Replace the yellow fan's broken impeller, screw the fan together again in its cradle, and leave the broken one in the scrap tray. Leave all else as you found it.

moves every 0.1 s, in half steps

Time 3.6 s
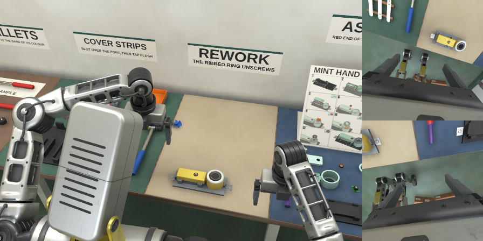C543 R559718391500600500599500483110e574694327 L468691433500600500598500483110e398649418

hold
L502496512510500498500
L505492530526500494500
L507488542534500493500
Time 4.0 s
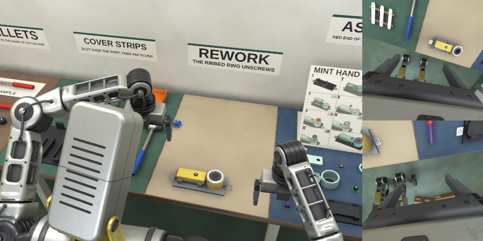C543 R559718391500600500599500483110e574694327 L468690437503599512598500483110e398648417

L508486544536500495500
L506490532526500496500
L503494514512500498500
hold
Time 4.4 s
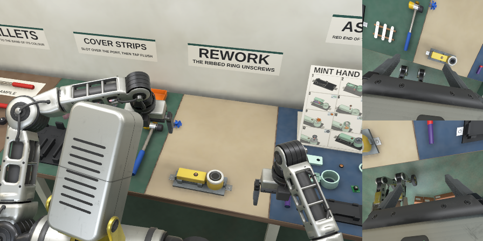C543 R559718391500600500599500483110e574694327 L469688442505596527598500483110e397646415

L500500500
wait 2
R500502504502498499500
R500504511506494498500
R500506517507490497500
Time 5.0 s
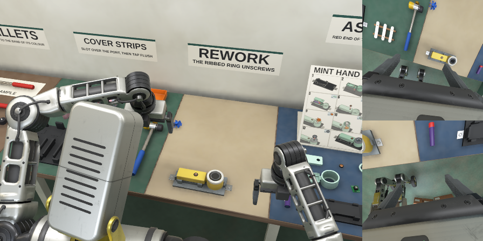C543 R559718392501600503599500486110e574694327 L469688442505596527598500483110e396646415

R501506525512488498500
R500508534516484496500
R500508540521478492500
R501508547524474491500
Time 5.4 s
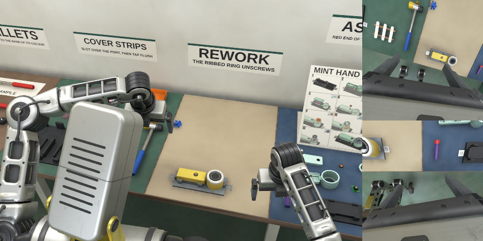C543 R559720400504599516600496500110e574694327 L469688442505596527598500483110e396646415

R499506554526470490500e499512503
R497504559528466485500e500512504 Le499498498
R495498566531462482500e500510504
R490494570535458478500e500510504
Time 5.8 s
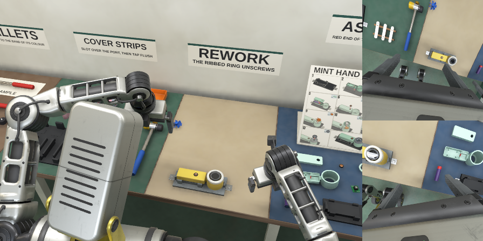C543 R558720413508592538595482524110e574696328 L469688442505596527598500483110e396645415

R485492574537454473500e500514504
R480484576539448468500e500516504 L500500500
R474472576543444462500e499514503
R465466576546442457500e498514507
